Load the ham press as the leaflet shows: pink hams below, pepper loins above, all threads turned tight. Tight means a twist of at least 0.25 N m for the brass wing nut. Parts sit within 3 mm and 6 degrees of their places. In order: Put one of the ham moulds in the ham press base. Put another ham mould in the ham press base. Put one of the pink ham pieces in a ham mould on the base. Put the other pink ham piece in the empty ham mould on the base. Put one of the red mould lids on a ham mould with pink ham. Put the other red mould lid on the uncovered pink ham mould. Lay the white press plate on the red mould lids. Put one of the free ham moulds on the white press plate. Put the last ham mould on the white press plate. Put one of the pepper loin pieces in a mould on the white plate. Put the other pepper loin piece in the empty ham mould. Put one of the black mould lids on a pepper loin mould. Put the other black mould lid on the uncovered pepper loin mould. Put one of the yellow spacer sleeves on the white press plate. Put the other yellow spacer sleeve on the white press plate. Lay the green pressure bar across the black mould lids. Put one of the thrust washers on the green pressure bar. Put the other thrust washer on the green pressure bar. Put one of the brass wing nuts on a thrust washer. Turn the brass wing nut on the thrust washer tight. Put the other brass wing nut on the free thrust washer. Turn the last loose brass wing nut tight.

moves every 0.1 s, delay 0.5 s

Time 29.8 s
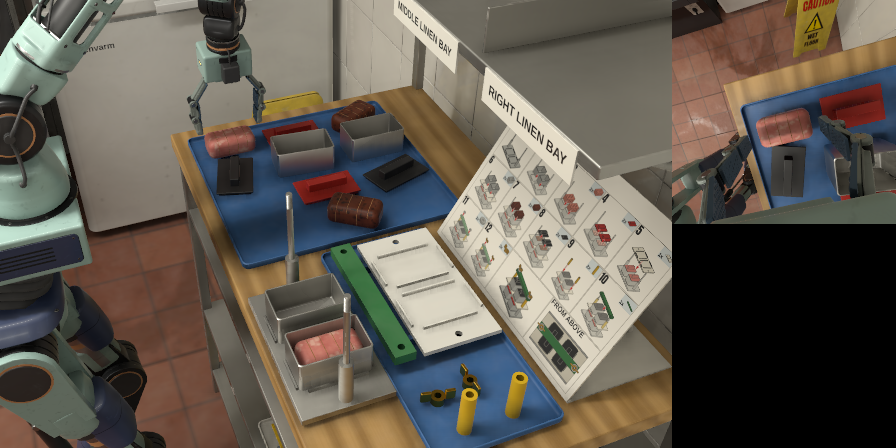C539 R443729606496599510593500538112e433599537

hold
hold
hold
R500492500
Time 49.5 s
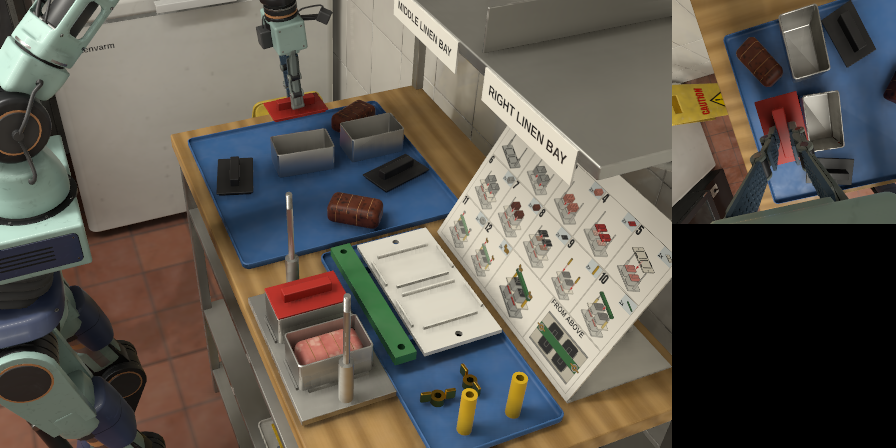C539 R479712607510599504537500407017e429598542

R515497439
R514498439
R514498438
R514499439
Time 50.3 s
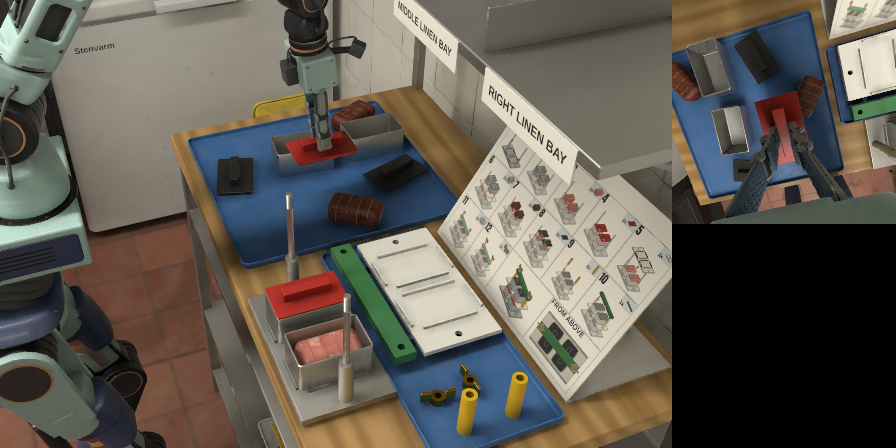C539 R493705554510599504537500407017e425586513

R512500439
R510500439e501504473
R508501437
R503503437
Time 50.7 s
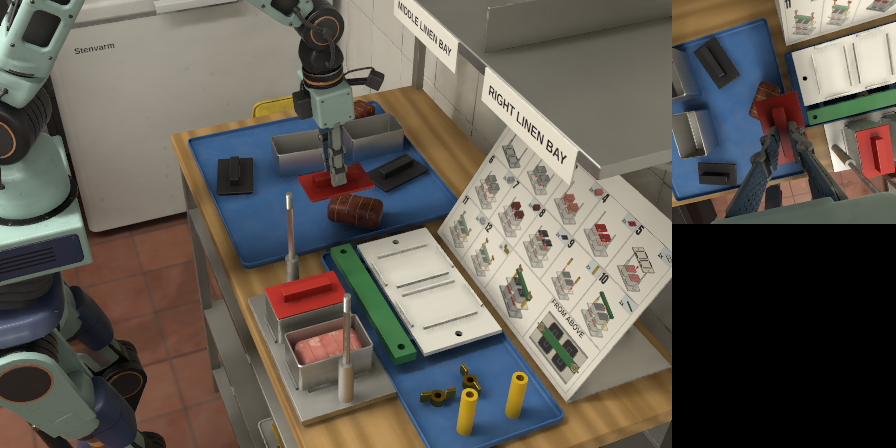C539 R499705526510599504537500407017e424585502

R498504437
R491507438
R487511441
R484516446
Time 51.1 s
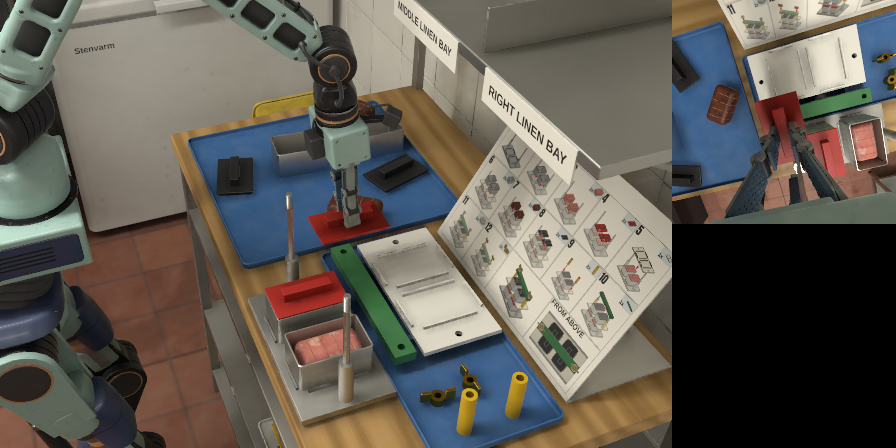C539 R504705499510599504537500407017e425587490

R485518455
R488515469
R492509483
R496504493
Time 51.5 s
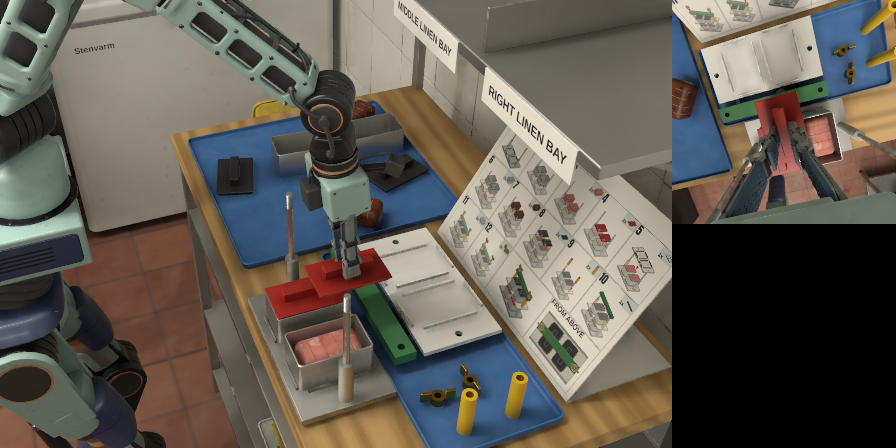C539 R501709472510599504537500407017e424589479

R499501498
hold
hold
hold
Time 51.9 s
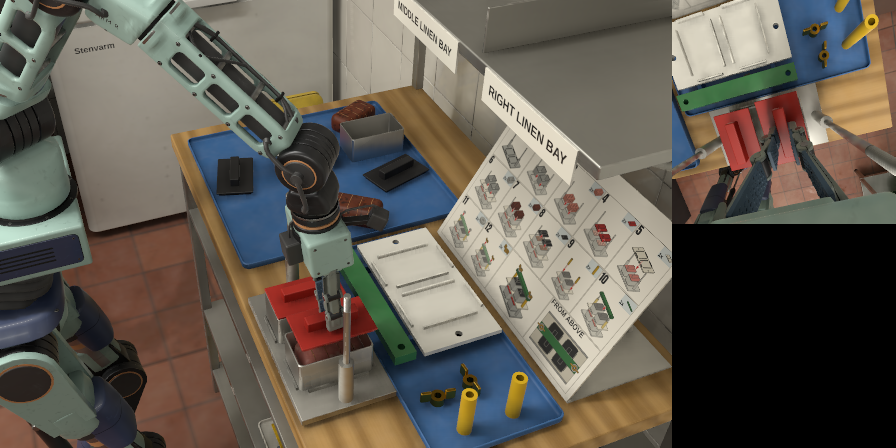C539 R496715457510599504537500407017e423591472

hold
hold
R500506500
R500512500500501500500
R500513500
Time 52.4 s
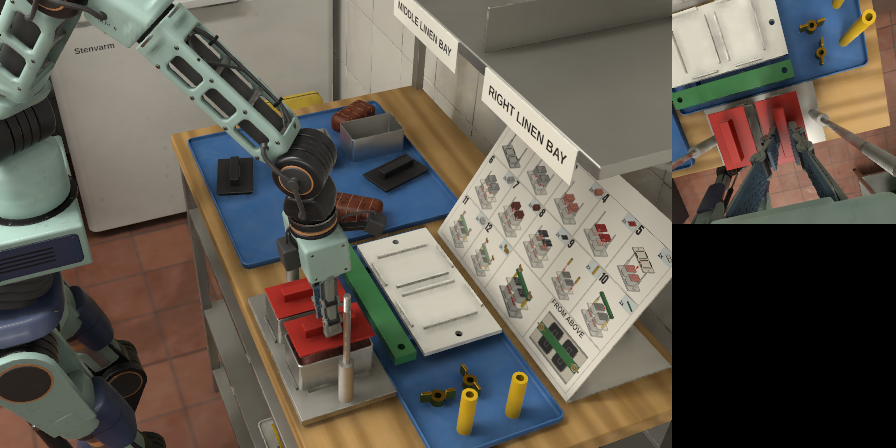C539 R496716456510599504537500407017e423591472

R500509500
R499505500
hold
hold
R500500500500500500511
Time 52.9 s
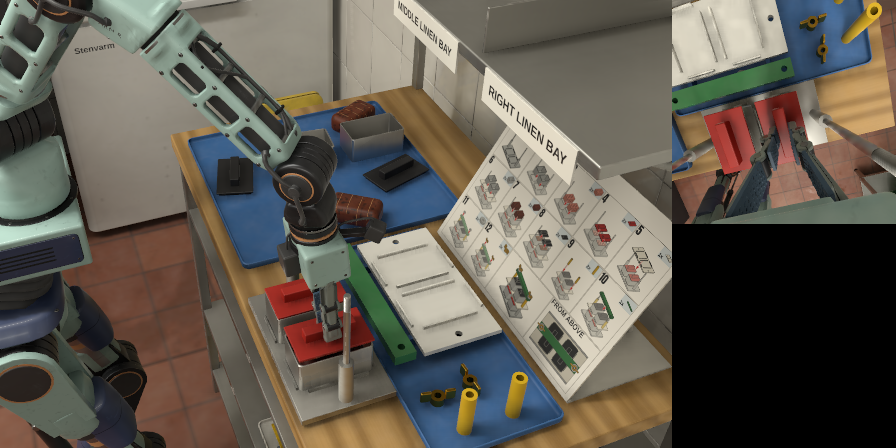C539 R496720456510599504536500407017e425593471

hold
hold
hold
R500498500
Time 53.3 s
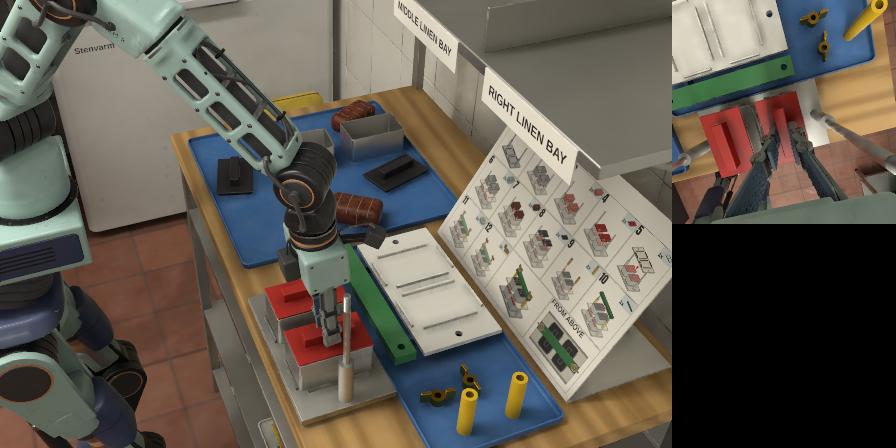C539 R496721457509599503536500407017e425593471

R500490500
R502481502
R513476512500500501500
R525479524500499502500
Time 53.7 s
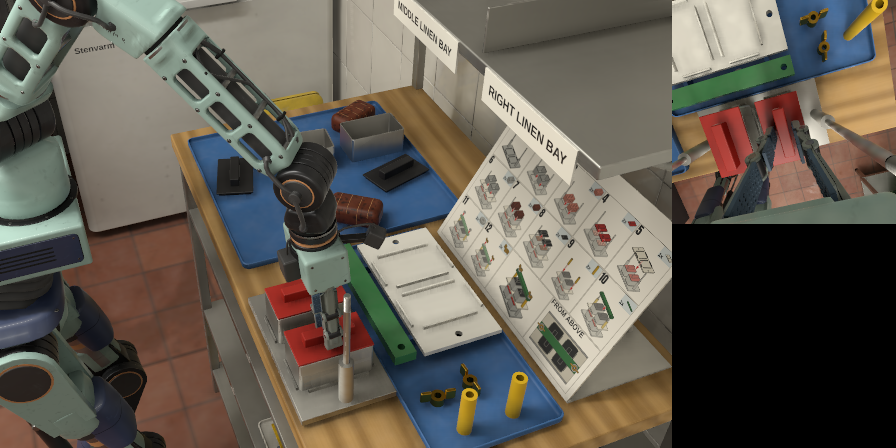C539 R496721457509600503536500407028e425593471

R533491533499499503500
R536503536499500503500
R538511538499500502500
R538515537499499502500e533526512
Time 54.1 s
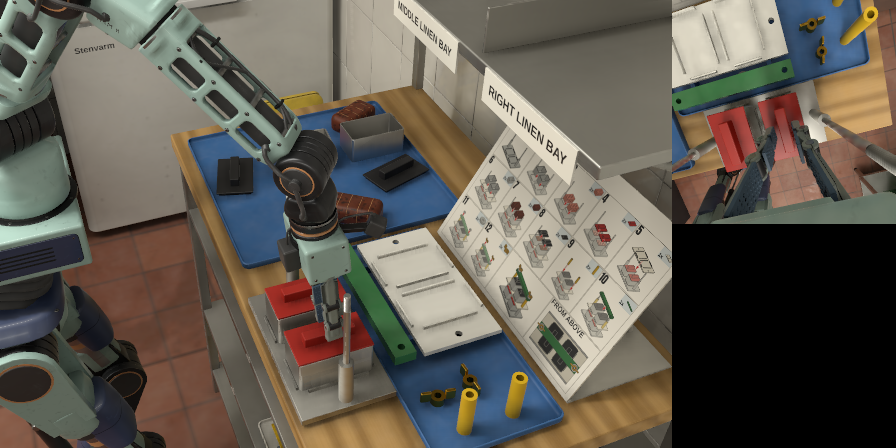C539 R498714459509600503536500407028e424591473

R537517536499499502500
R537519535499500502508
R535519534499500502500
R532518531499499501500
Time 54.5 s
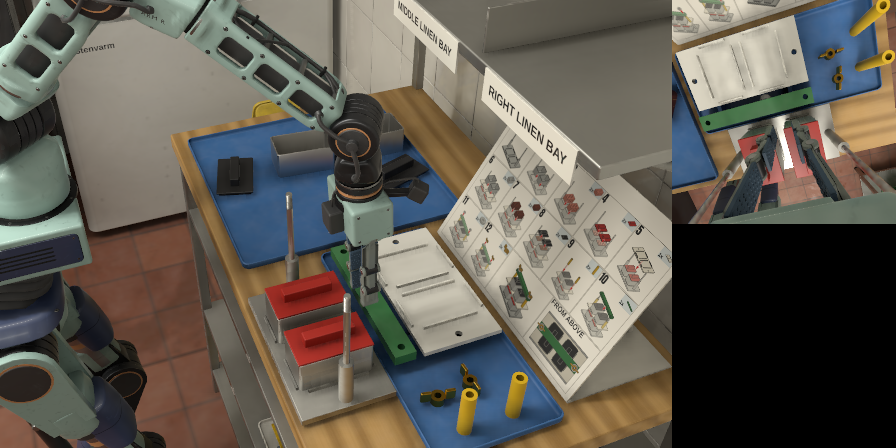C539 R513713474505600502537500407028e436597480

R524513523
R515508514
R507503506
hold
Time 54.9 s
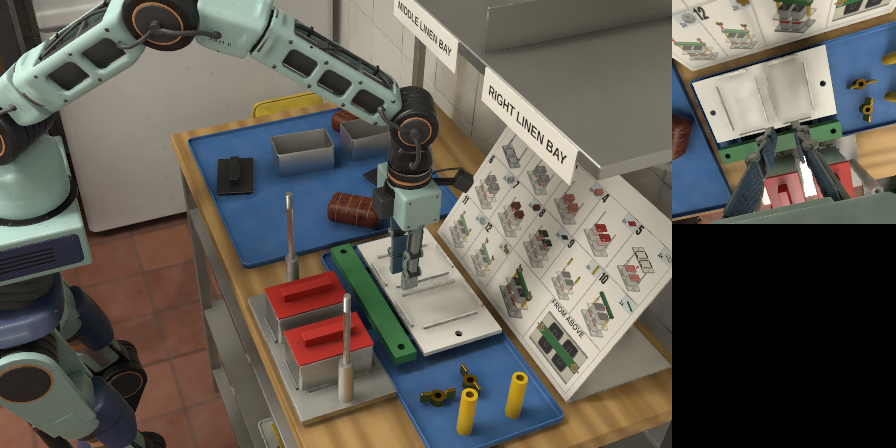C539 R529721490500600501538501407035e450612488

R500500500500500500500
hold
hold
hold
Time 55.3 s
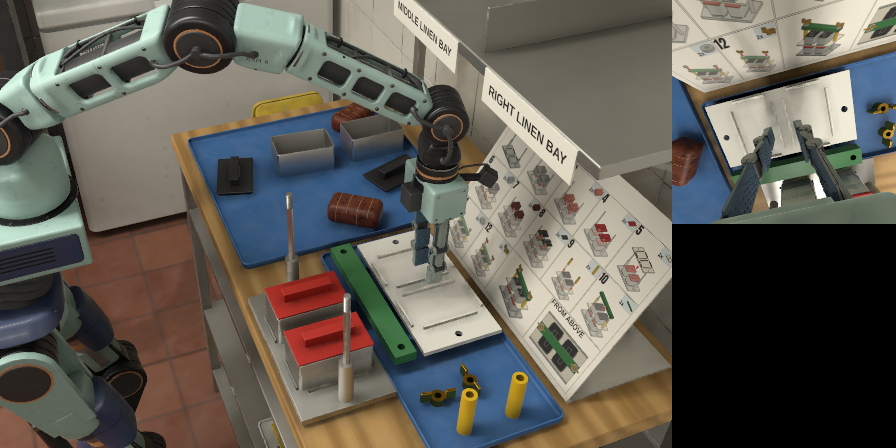C539 R536725497500600500538500408036e456620492

hold
hold
R500509500500501500500
R499517500
R499518500500501500500
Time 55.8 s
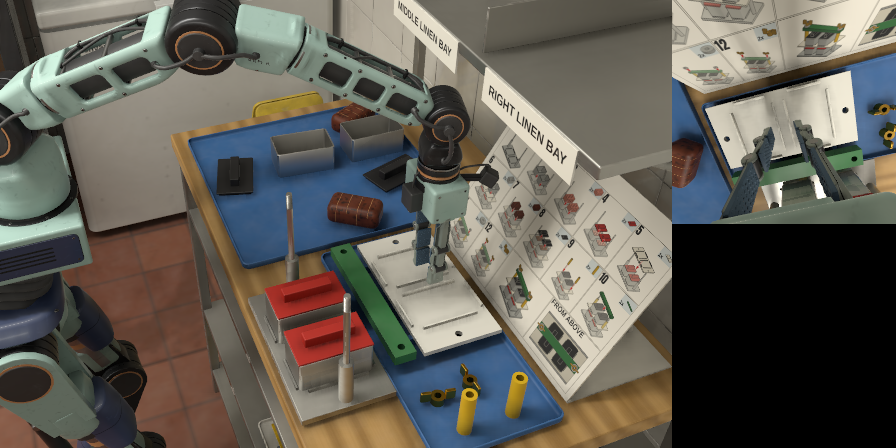C539 R536725497500600500538500408036e456620492

R500512500500501500480
R500507500
R501503500
hold
R500501500
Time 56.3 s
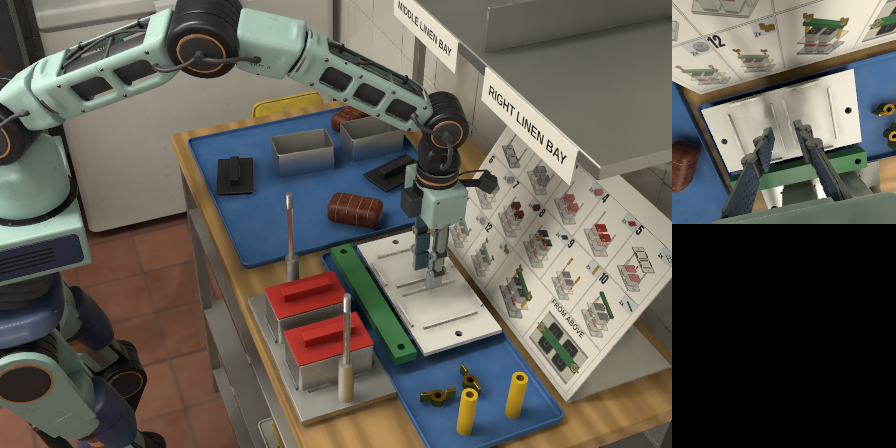C539 R536730497500600500537500407036e457622492

hold
hold
R500490500
R497478498
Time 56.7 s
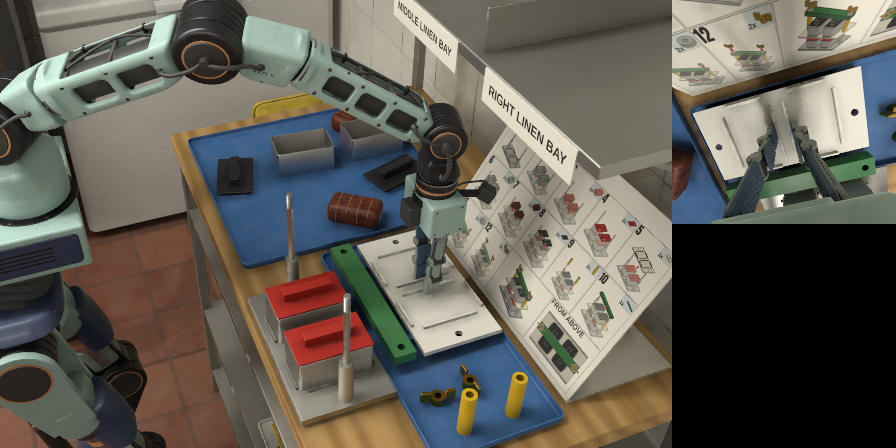C539 R536732497500600500537500407025e458624493

R485463489
R471455480
R464451474
R463452473
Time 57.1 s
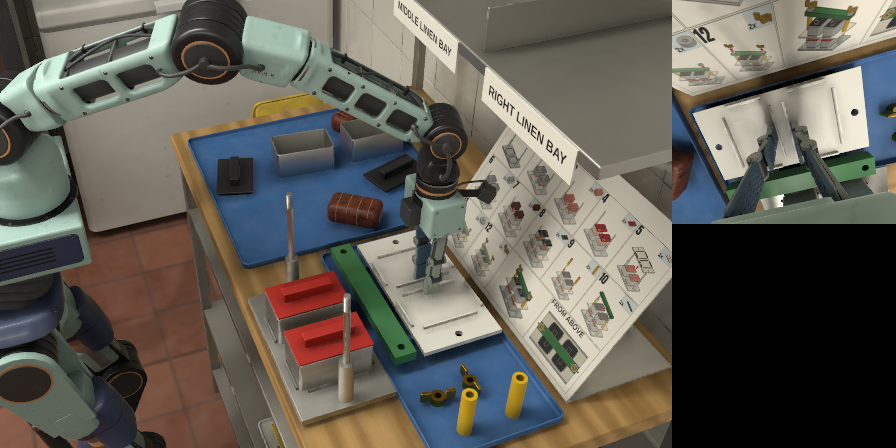C539 R536732497499600500537500407025e458623493

R469449475
R475445477
R480445480
R484450484e475481496
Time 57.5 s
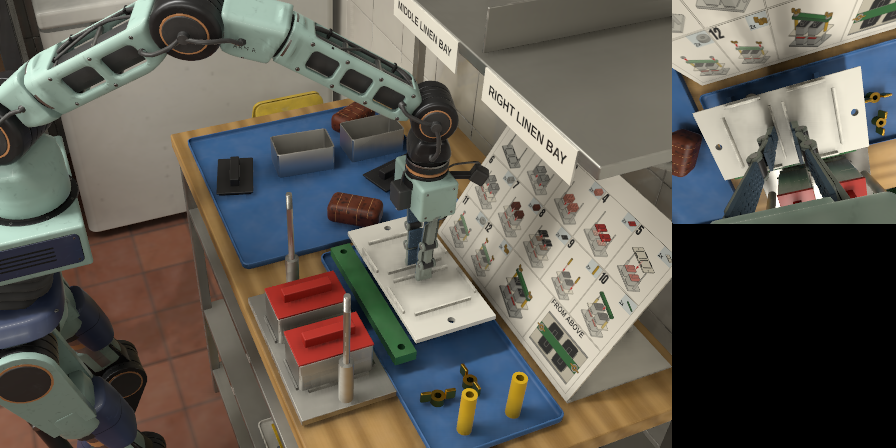C539 R528716491501600500537500407025e446606489

R489462488
R493476492
R497490497
hold
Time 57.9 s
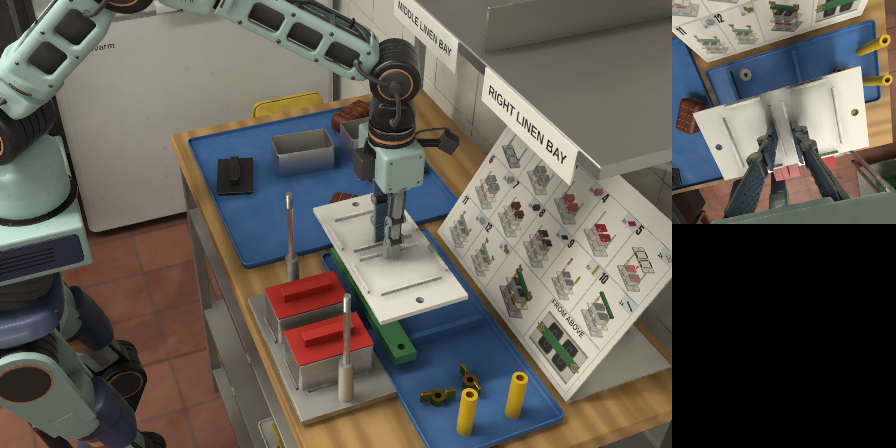C539 R515694480500600500537500407025e432592486

R500499500
hold
hold
hold
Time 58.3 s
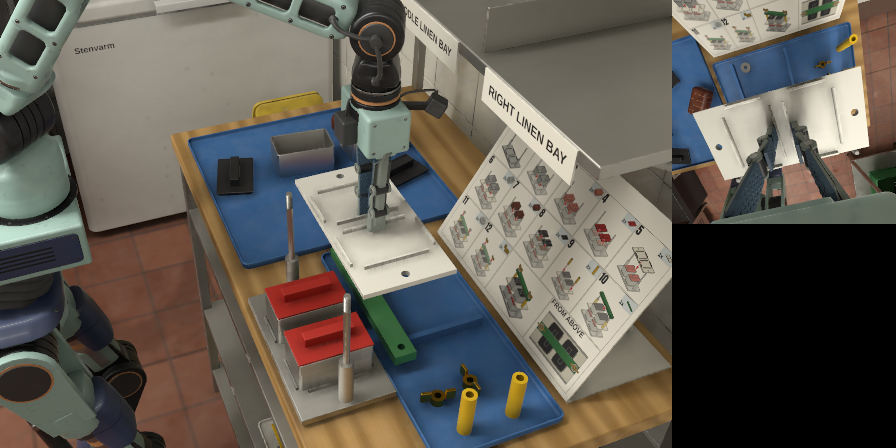C539 R511680476500600500537500407025e426588485

hold
R494499498
R487499495
R477499491
R470499489
R468499488
R471500489
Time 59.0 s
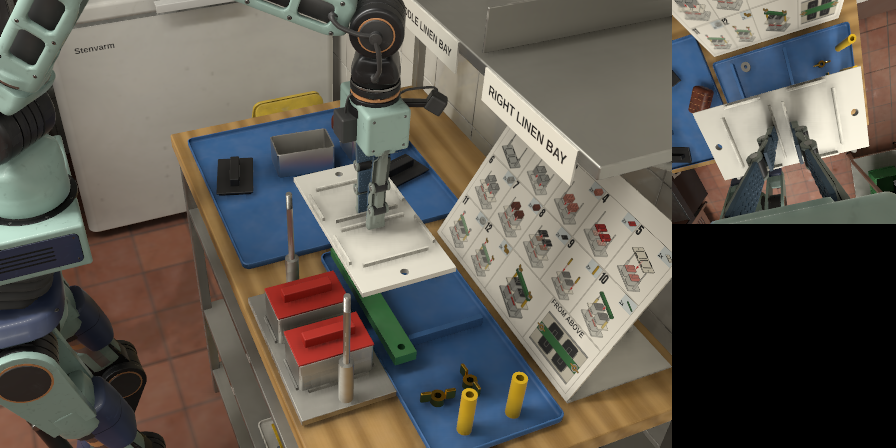C539 R510680476500600500537500407025e426588485

R478500492
R487499495
R494501498
R498503499
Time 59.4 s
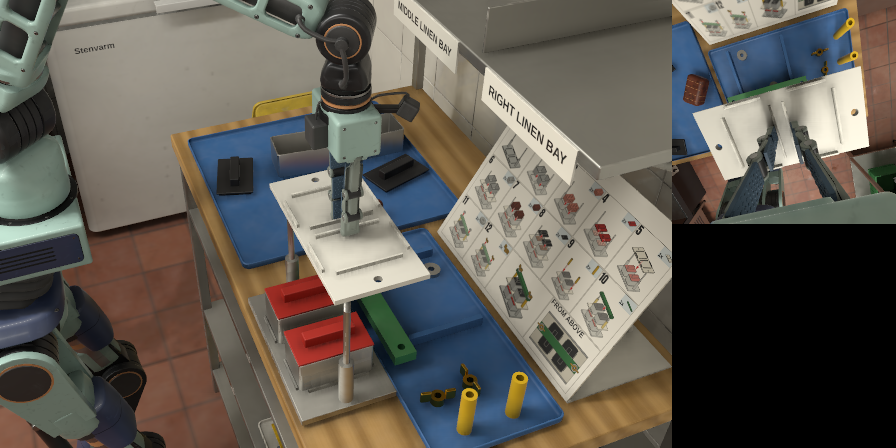C539 R498680471500600500537500407025e416582486

R500503500
R500502500
R500503500
R500504500
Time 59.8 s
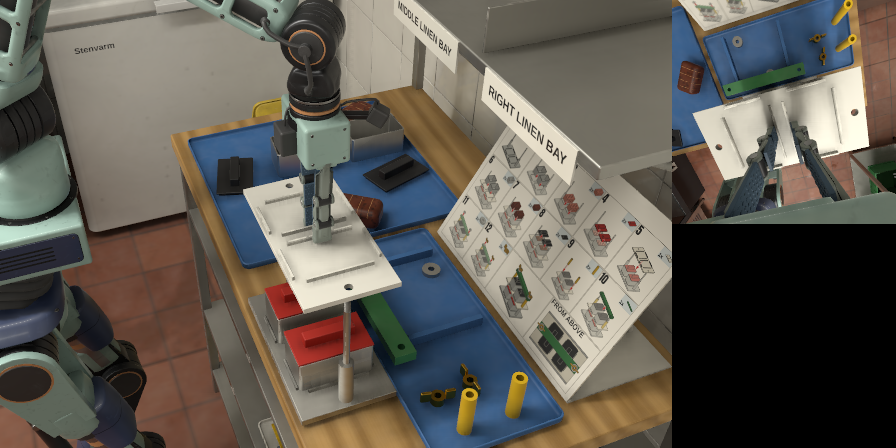C539 R492680468500600500537500407025e412580487

R500503500
hold
hold
hold
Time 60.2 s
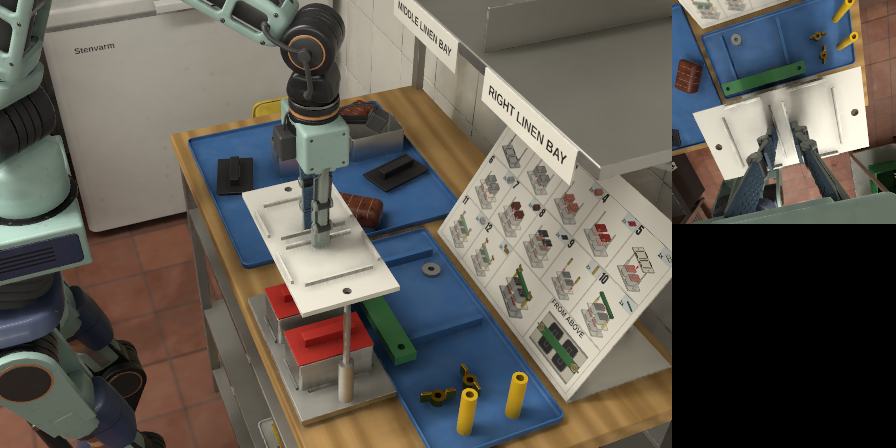C539 R492682468500600500537500407025e412580486

hold
hold
R499498500
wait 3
R500505500
R500510500
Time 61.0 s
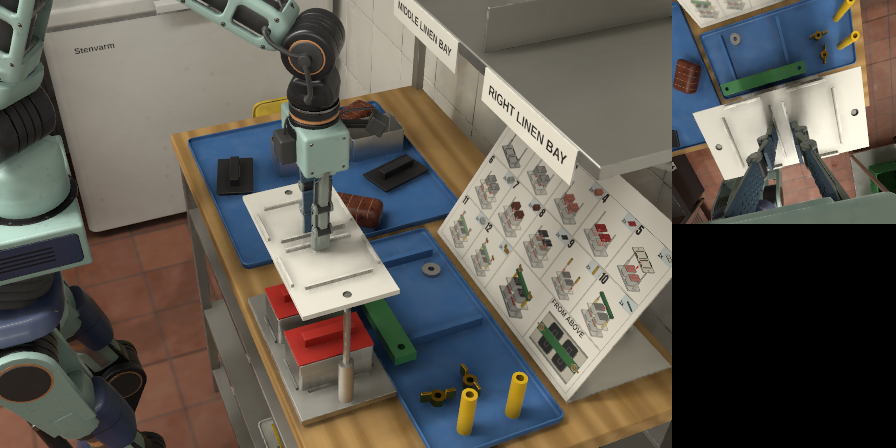C539 R492683468500600500537500407025e412580486

R500512500
R500510500
R500508500
R500506500
R500503500
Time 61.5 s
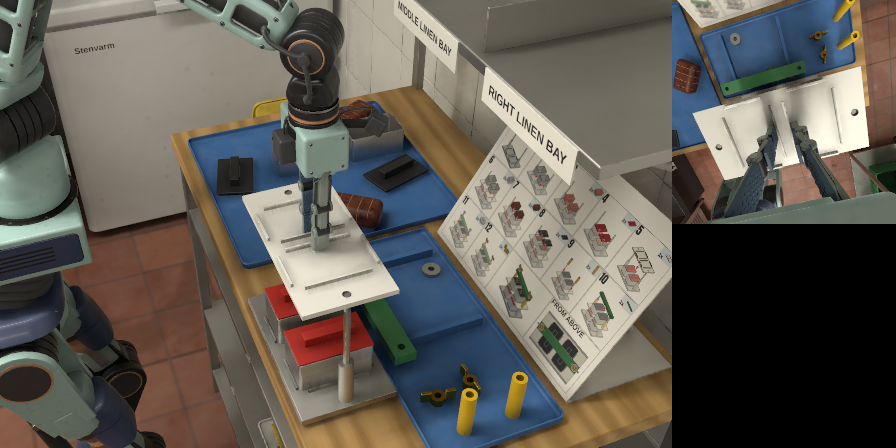C539 R491685468500600500537500407025e413581486

hold
hold
R500507501
R500516501
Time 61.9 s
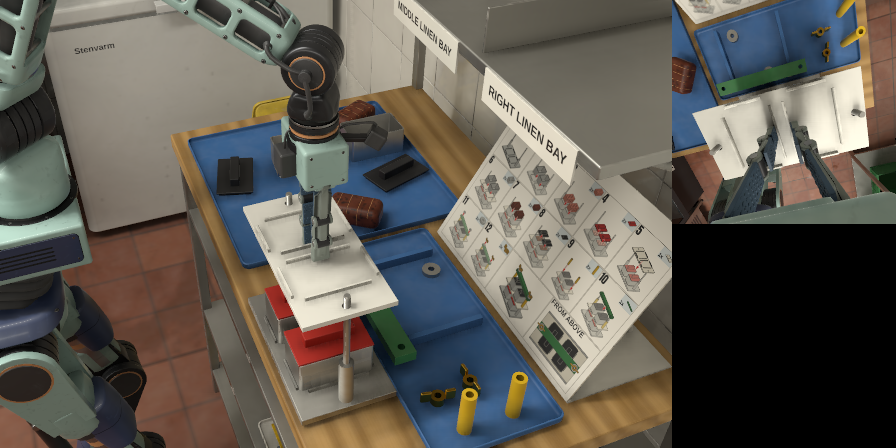C539 R492689468500600500537500407025e414582485

R500525500
R500531500
R499534500
R500532500
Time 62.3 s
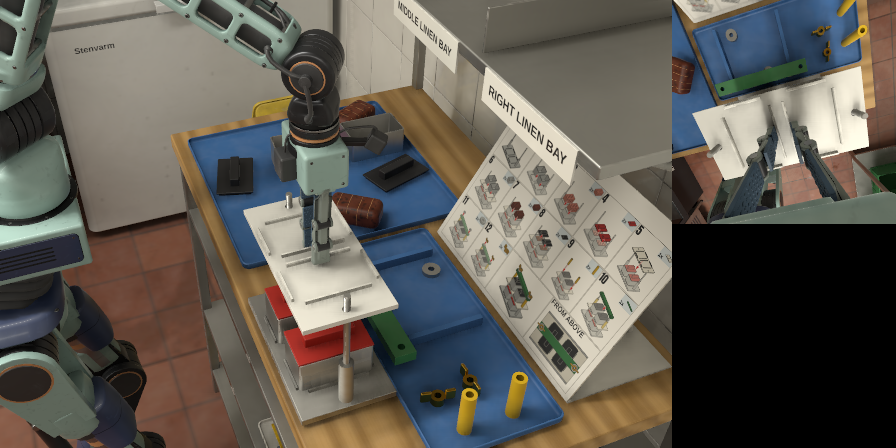C539 R492690468500600500537500407025e415582485

R500526500
R500520500
R499513500
R499506500
